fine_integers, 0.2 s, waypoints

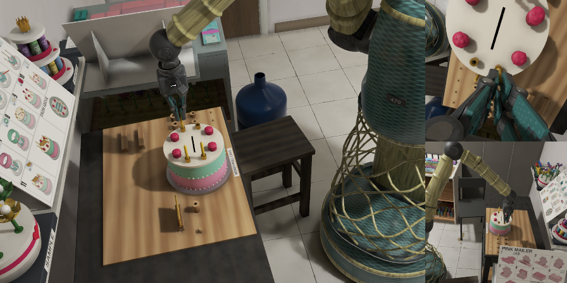R 632 -483 196, 0 0 -100, 76 -65 0, 6. Camera 1337 366 1104, -50 -52 -69, -64 76 -11
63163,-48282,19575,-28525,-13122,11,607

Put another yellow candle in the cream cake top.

63189,-48221,18941,-28536,-13130,35,27
